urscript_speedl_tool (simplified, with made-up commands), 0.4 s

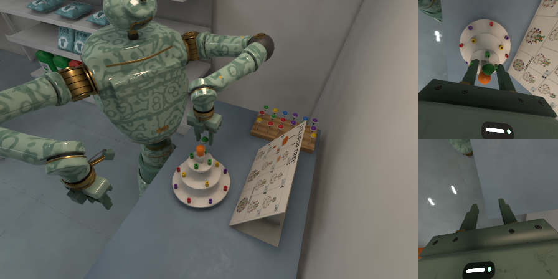R -307 610 306, 1 100 1, 93 0 -36, 45. L -12 631 565, 2 100 -3, 91 -3 -40, 41. Base. Camera 892, 1 74 67, 100 -1 0

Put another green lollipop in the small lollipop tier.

right: speedl(in_tool([0.000, 0.000, 0.000, 0.00, 0.00, 0.00]), a=5)
right: rq_move(150)
left: speedl(in_tool([0.021, 0.010, -0.066, 0.00, 0.00, -0.01]), a=5)
left: rq_move(161)
set_base([0.000, 0.000, 0.000])
